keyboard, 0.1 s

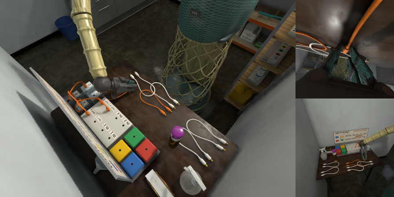R -128 771 549, 55 71 44, -63 0 78, 27. Base. Camera 801, -3 86 51, 100 4 0

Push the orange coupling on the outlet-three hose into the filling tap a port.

> x27
